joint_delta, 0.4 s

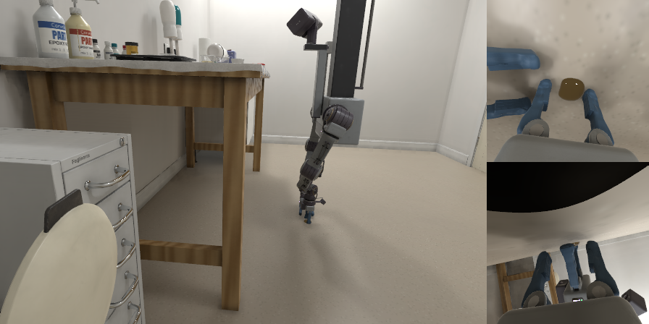R joints 3 30 101 60 14 -26 -5, 93 -70 21, 0 84 -55, -100 -1 0, 54. L joints 23 -3 73 61 37 50 -37, 92 -12 15, 0 0 -100, -8 100 0, 48. Torso joints 13. Base. Camera 342 1509 765, 8 -96 -28, -100 -9 3

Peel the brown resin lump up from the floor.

R499503500504500501500500 L500497500497502499500480 B500500500
